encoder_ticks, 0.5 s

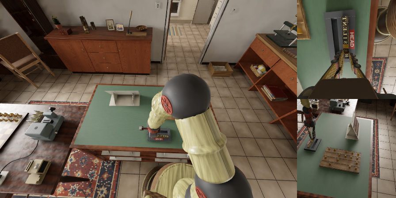R joints -40 16 30 123 -26 7 145, 346 249 53, 10 2 -99, -97 -20 -10, 19. Torso joints 256. Base. Camera 47 212 938, 58 14 -80, 23 -97 0
1591,2227,2393,3443,1751,2123,3692,19,256,0,0,2048

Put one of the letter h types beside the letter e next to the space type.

1621,2357,2212,3501,2053,2167,3365,14,256,0,0,2048
